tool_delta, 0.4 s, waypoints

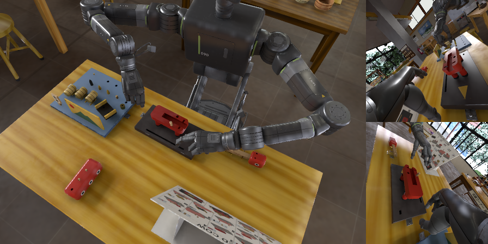R -159 803 631, 2 100 -4, 32 -5 -95, 18, tips 15 24 124, 15 69 125, 6 44 74, -10 40 66, -21 39 60. L 47 820 433, -43 90 5, 90 43 -10, 96, tips 15 12 123, 23 -106 124, 6 -106 125, -10 -40 66, -21 -39 60. Base. Camera 900, 1 83 55, 100 -1 0

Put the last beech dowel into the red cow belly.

R411371541505499530501t500499500i500499500m500500500r500500500l500500500 L500500500t500500500i499500500m500500500r500500500l500500500 B500500500
